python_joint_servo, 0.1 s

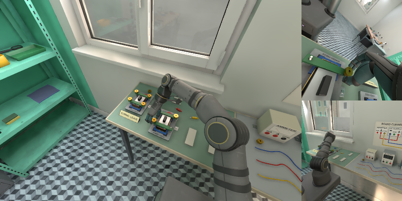R joints -17 50 39 62 6 89 -110, 361 348 60, 0 0 -100, -93 38 0, 31, tips 13 18 105, 18 61 105, 3 61 105. Torso joints 440. Base. Head 26 45. Camera 13 196 592, 63 31 -71, 44 -90 0
arm.servo_j([-0.296, 0.868, 0.686, 1.086, 0.104, 1.551, -1.926])
arm.gripper.move(0.031)
arm.move_thumb(0.013, 0.018, 0.105)
arm.move_index(0.018, 0.061, 0.105)
arm.move_middle(0.003, 0.061, 0.105)
torso.move(0.440)
base.move(0.000, 0.000, 0.000)
head.move(0.459, 0.794)

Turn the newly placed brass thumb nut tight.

arm.servo_j([-0.306, 0.881, 0.686, 1.066, 0.091, 1.574, -1.940])
head.move(0.457, 0.794)
